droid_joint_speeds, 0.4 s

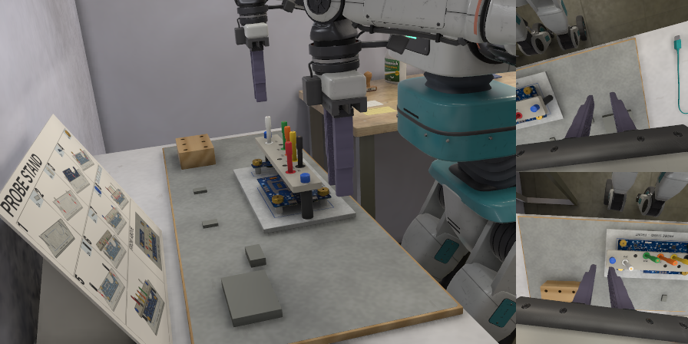R joints 107 45 -90 106 105 -98 62, 430 -192 194, 0 0 -100, 0 100 0, 25. L joints 115 72 -102 118 -77 97 -134, 375 327 166, 0 0 -100, 0 100 0, 34. Torso joints 314. Base. Camera 550 1031 461, -7 -93 -35, -99 11 -9

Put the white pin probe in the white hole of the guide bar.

[-0.02, 0.50, -0.06, -0.03, -0.13, -0.05, -0.54, 0.80, 0.00, 0.00, 0.00, 0.00, 0.00, 0.00, 0.00, 0.73, -0.001, 0.000, 0.000, 0.000]
